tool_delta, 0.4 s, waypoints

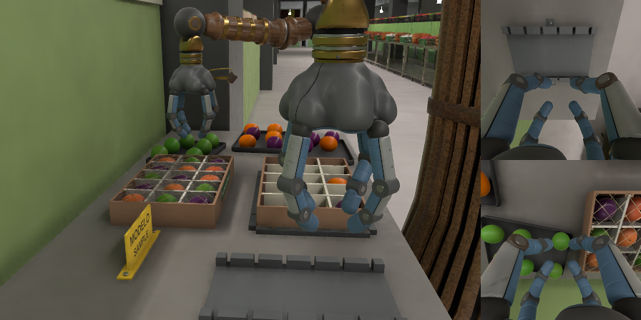R -129 270 1215, 1 100 0, -77 0 -64, 48, tips 0 -34 179, 34 0 179, 0 34 179, -34 0 179. L 111 215 514, 0 100 0, 77 0 64, 55, tips 0 37 179, 37 0 179, 0 -37 178, -37 0 179. Camera 1195, 0 28 96, 100 0 0

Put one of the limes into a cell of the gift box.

R499501544500499505499t500501499i500500500m500500500r500500500 L500500500500500500501t500500500i500500500m500500500r500500500
